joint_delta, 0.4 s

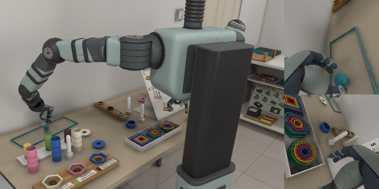R joints 107 53 4 135 -22 28 -108, 306 -194 93, 1 1 -100, 70 72 1, 72, tips 13 -3 104, 20 81 105, 5 82 105, -9 33 55. L joints 89 39 0 58 -38 -16 -58, 533 406 47, -1 0 -100, -82 58 0, 36, tips 13 -15 104, 20 -64 105, 5 -64 105, -8 -34 56. Torso joints 805. Base. Camera -666 639 681, 78 -49 -38, -51 -86 5

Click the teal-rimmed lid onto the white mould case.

Rt500500500i500500500m500501500r500500500 L445499530448494497510499t500500500i500500500m500500500r500500500 B500500500
